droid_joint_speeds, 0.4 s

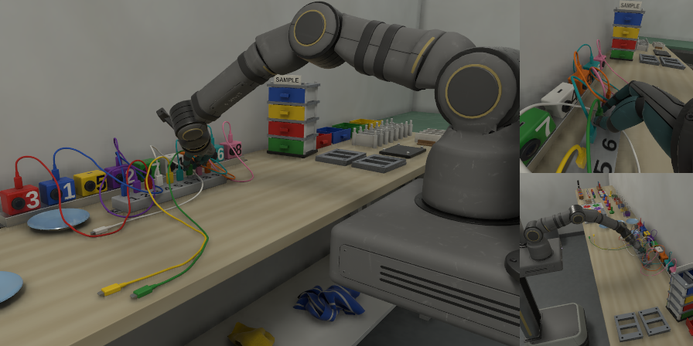R joints 4 68 16 60 95 -52 -15, 703 -67 53, 65 -3 -76, -7 -100 -2, 4, tips 13 27 104, 13 51 105, 5 37 52. Torso joints 534. Base. Camera -90 646 326, 61 -75 -26, -77 -63 0

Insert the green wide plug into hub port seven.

[0.00, 0.01, -0.03, 0.01, -0.07, 0.07, -0.02, 1.00, 0.005, 0.037, -0.018, 0.007, -0.035, -0.020, 0.000, 0.000, 0.003, 0.000, 0.000, 0.000, 0.000]
